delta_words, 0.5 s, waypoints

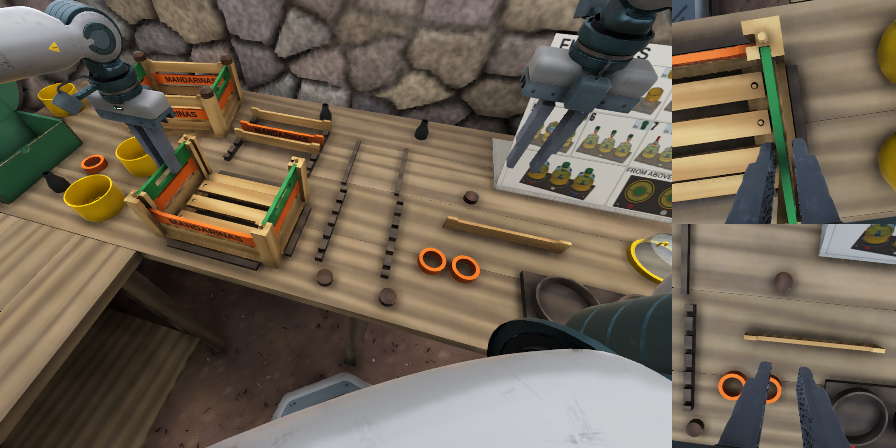R 321 339 372, 0 100 0, 95 0 -32, 26. L -367 441 473, 0 100 0, -96 0 28, 18. Base. Head -18 54. Camera 559, 0 82 58, 100 0 0

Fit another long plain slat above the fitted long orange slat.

R right 27 down 47 near 8 tipaway 2 cw 33 tipright 1 L left 40 up 75 near 102 tipaway 0 B500500500
